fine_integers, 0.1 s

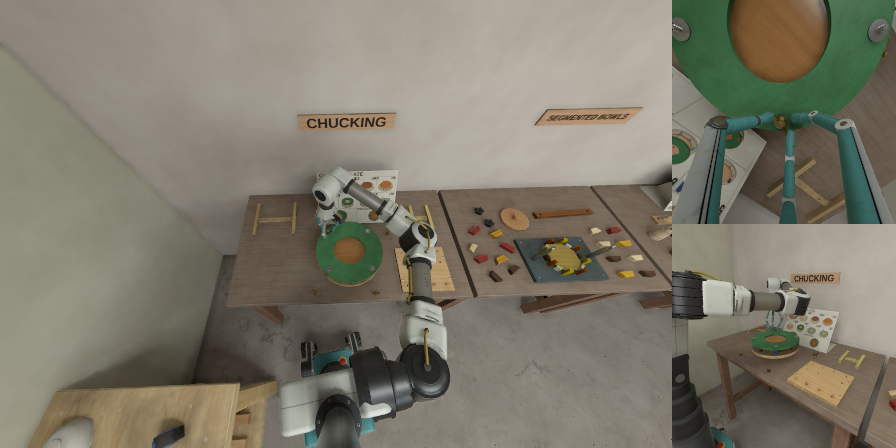R 607 -65 113, 0 1 -100, -12 99 1, 27, tips 0 -22 200, 17 10 199, -8 16 198. Base. Head -10 58. Camera 91 -14 1007, 52 -9 -85, -17 -98 0
60682,-6484,11320,-1917,31327,226,2664,0,-2228,20031,1652,962,19942,-757,1607,19793,0,0,0,-1744,10116

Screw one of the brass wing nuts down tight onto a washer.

60713,-6485,11302,-1914,31336,247,2962,0,-1176,19778,1606,1021,19927,-3108,-992,19795,15,-10,-2,-1734,10118
